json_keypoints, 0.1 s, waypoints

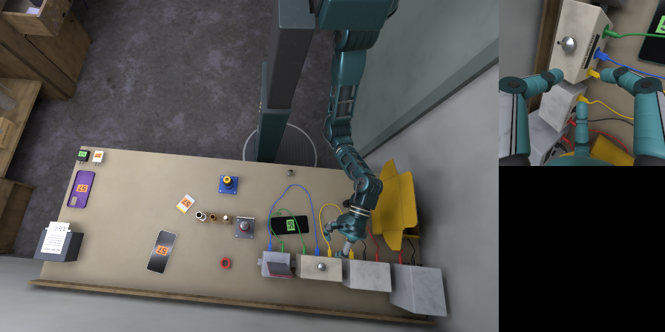R 91 -598 175, -15 -52 -84, 24 81 -54, 57, tips 0 -37 152, 32 18 152, -32 19 152. Base. Camera -230 -596 1072, 1 30 -95, 100 1 1
{"arm": {"points": [109.1, -536.0, 276.0, 81.3, -629.2, 195.8, 100.0, -567.1, 154.3], "thumb": [0.0, -36.5, 152.1], "index": [31.7, 18.3, 152.2], "middle": [-32.2, 18.6, 152.5]}, "base": [0.0, 0.0, 0.000]}

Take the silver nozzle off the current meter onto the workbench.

{"arm": {"points": [81.1, -581.4, 295.9, 48.5, -673.3, 216.0, 70.1, -611.9, 174.1], "thumb": [0.0, -37.7, 152.3], "index": [31.6, 18.4, 152.3], "middle": [-32.8, 18.4, 152.6]}, "base": [0.6, 0.0, 0.000]}
